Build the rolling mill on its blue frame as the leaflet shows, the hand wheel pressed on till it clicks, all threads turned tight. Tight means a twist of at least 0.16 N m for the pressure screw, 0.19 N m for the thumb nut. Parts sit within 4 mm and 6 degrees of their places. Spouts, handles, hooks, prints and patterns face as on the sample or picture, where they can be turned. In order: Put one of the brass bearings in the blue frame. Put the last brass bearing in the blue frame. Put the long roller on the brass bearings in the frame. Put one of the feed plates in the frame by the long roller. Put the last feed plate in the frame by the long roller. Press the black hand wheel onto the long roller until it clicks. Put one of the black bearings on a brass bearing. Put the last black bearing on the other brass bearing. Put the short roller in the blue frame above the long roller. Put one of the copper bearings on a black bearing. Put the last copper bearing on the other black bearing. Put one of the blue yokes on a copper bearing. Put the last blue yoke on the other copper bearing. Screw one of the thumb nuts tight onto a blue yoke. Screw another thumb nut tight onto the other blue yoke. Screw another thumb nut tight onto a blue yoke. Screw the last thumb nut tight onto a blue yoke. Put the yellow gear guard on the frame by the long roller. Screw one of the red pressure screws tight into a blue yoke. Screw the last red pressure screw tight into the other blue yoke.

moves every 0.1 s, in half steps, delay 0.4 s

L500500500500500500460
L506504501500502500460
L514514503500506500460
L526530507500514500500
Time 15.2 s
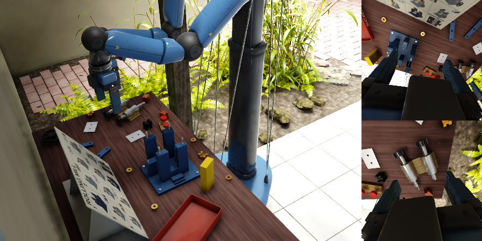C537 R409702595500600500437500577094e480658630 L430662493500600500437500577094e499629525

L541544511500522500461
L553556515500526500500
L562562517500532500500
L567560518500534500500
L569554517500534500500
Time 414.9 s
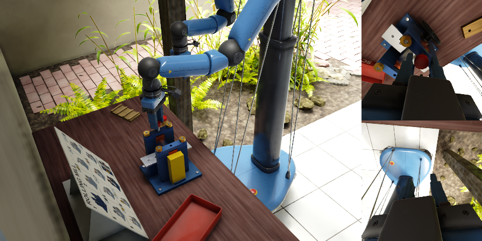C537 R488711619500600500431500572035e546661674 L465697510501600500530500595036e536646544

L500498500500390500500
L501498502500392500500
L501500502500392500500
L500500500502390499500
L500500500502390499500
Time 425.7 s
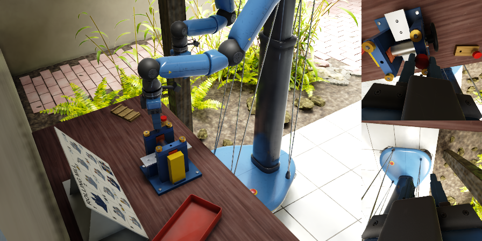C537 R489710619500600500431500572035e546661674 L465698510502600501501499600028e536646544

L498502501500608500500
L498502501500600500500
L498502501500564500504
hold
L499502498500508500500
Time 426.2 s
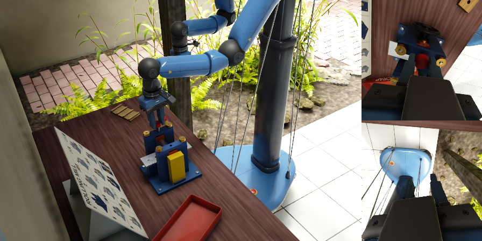C537 R488710619500600500431500572035e546661674 L465698509501600499585500553028e536646544

L499502498500504500504
hold
hold
hold
hold
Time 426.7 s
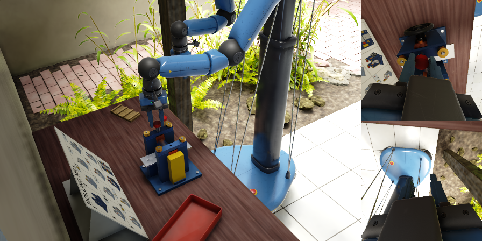C537 R489710619500600500431500572035e546661674 L465698510501600499600499507028e536646544

hold
hold
L499502498500500500510
L499502498500500500509
hold
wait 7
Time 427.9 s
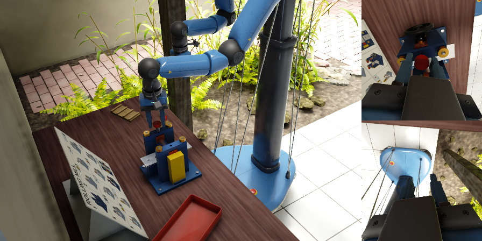C537 R488711619500600500431500572035e546661674 L465698509501600499600499507037e536646544

L500488500
L501476502500500500508
L501472504500498500500
L501476512500494500500
L500490529500484500500
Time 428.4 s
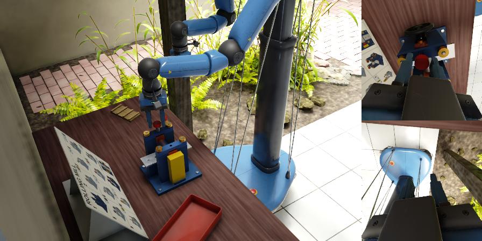C537 R488710619500600500431500572035e546661674 L465698509501600499600499507037e536646544

L501506545500472500500
L501516555500466500500
L500518558500466500500
L502522557500466500500
L501522555501464502500
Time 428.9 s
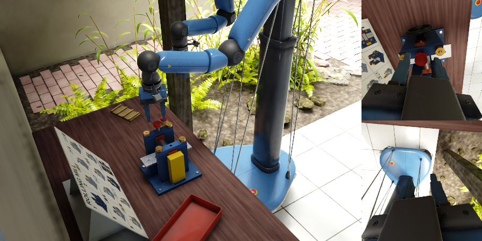C537 R488711619500600500431500572035e546661674 L465693513501600499599500513045e537647545

L502524557501464502500
L500524558500466500500
L500524558502466499500
L499524556503466501500
L502524557501464502500
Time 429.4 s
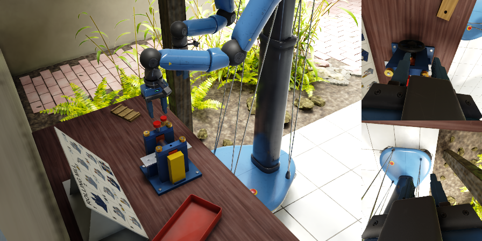C537 R488711619500600500431500572035e546661674 L465698528500600499589500545045e540651552

L502524557500464500500
L500524558500466500500
L500526558500466500500
L501530555501464502500
L501532555501466502500
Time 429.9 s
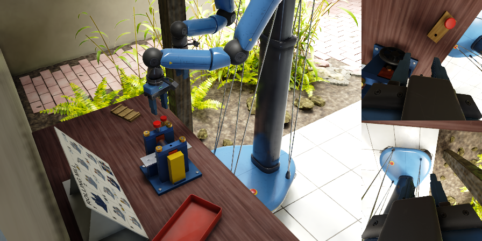C537 R488711619500600500431500572035e546661674 L465705544500600500570500572045e544653559

L501538552500468500500
L500542546500472500500
L499538532501480502500
L500528514501490502500
L501514504
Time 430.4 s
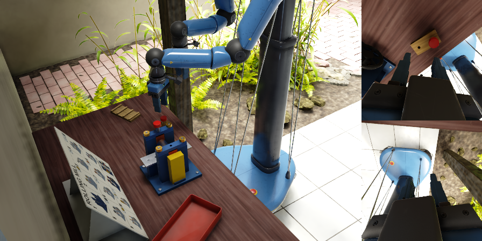C537 R488711619500600500431500572035e546661674 L466713559500600500542500591045e545654564

hold
hold
L502512499
L502526499
L501538502
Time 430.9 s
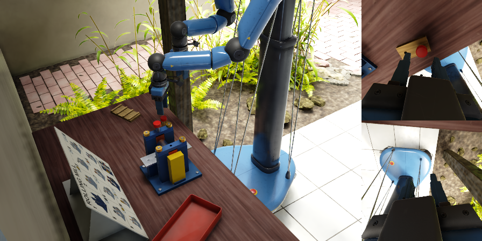C537 R488711619500600500431500572035e546661674 L466721567500600500528500596045e545654566

L501544502502500499500
L500540500
L500528500500500500500
L500514500
hold
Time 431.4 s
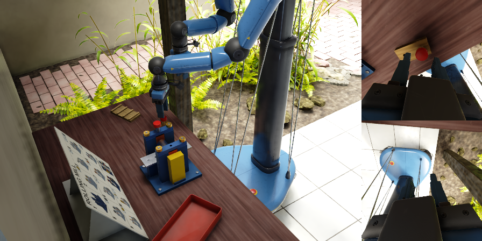C537 R488711619500600500431500572035e546661674 L466727567500600500528500596045e545654566

hold
L500498500500500500494
hold
L500500500
L500500500500500500494
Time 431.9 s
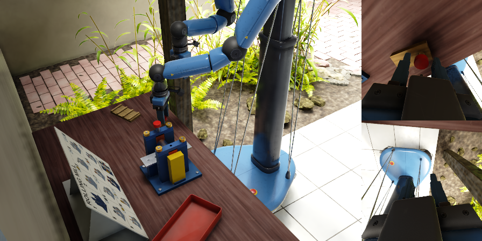C537 R488711619500600500431500572035e546661674 L466733567500600500528500596045e543653566

hold
L501498502500500500494
hold
L502500499500500500494
hold
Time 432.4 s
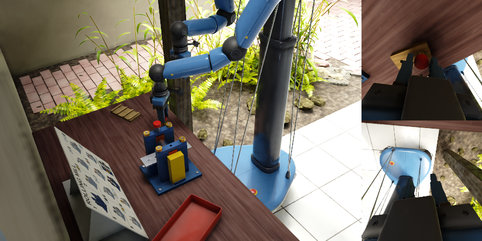C537 R488711619500600500431500572035e546661674 L466733567500600500528499596035e543653566

L500500500500500500494
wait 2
L500486500
L500472500
L502462499
L507458493500496500500
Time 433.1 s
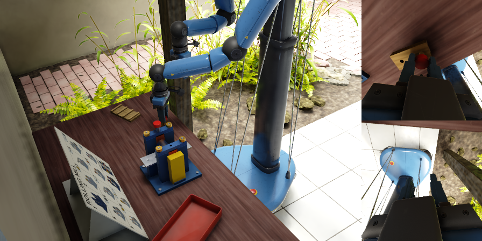C537 R488711619500600500431500572035e546661674 L466733567500600500528499596028e543653566

L519458478500488500500
L531462460500478500500
L543464445499470498500
L549462436499466498500
L552464434500464500500
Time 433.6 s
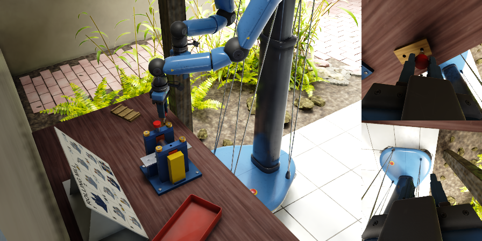C537 R488711619500600500431500572035e546661674 L466726566500600500527500596028e545654566

L550466435500464500500
L549466436499464498500
L545468434499464498500
L537468432499462498500
L528468431500462500500
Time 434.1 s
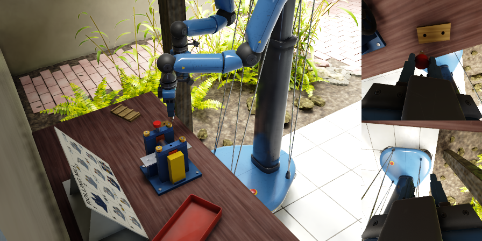C537 R488711619500600500431500572035e546661674 L478715551500600501499499600028e557659562

L517470428500464500500
L507470428499464498500
L496470426499464498500
L486472425500464500500
L479474425500464500500
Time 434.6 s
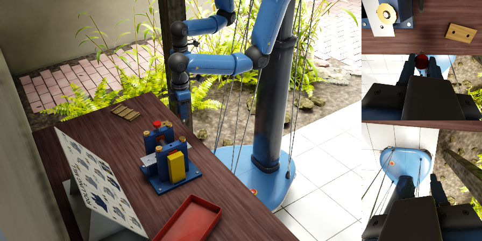C537 R488711619500600500431500572035e546661674 L489706532500600501464499593028e563660559

L473474424499464498500
L472472422497464499500
L472472422498464501500
L472476425500466500500
L474480433500468500500
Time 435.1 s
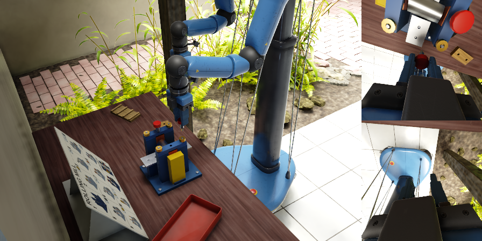C537 R488711619500600500431500572035e546661674 L487699512500600501435499576028e555657550

L481490450498476501500
L489498469498486501500
L496500486
L499498496500498500500
hold
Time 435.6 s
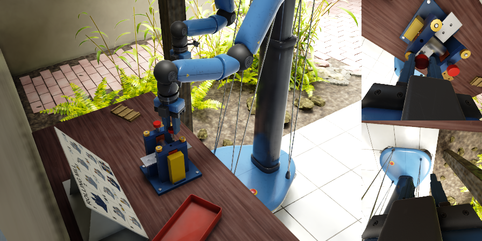C537 R488711619500600500431500572035e546661674 L479692491501600501413500550028e543648537

hold
L499510503
L499518503
L499522503
L500520500
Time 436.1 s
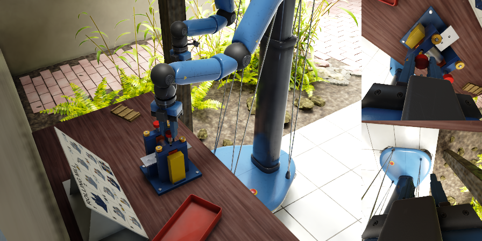C537 R488711619500600500431500572035e546661674 L477692487500600501410500544028e541645534

hold
L501502502
hold
hold
L499502503500542500500
